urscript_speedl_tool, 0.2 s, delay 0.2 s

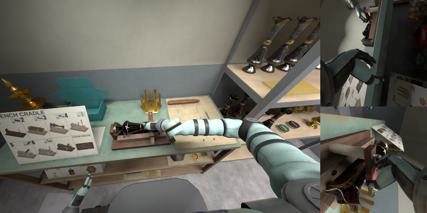R -51 529 355, -10 70 71, -99 -1 -12, 27, tips 10 20 104, 17 59 105, 3 60 105. L -392 703 108, -31 50 81, -53 61 -59, 44, tips 13 -10 104, 17 -67 105, 3 -67 105. Base. Head -6 44. Camera 1462, 0 73 68, 100 -1 0

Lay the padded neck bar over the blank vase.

speedl(in_tool([-0.011, 0.004, -0.017, -0.01, -0.03, 0.02]), a=5) # right
rq_move(215) # right
set_thumb([-0.013, -0.070, 0.028]) # right
set_index([-0.001, 0.045, 0.019]) # right
set_middle([-0.004, 0.027, 0.012]) # right
speedl(in_tool([0.000, 0.000, 0.000, 0.00, 0.00, 0.00]), a=5) # left
rq_move(115) # left
set_thumb([0.000, 0.000, 0.000]) # left
set_index([0.000, 0.000, 0.000]) # left
set_middle([0.000, 0.000, 0.000]) # left
set_base([0.000, 0.000, 0.00])
set_head([0.00, 0.00])
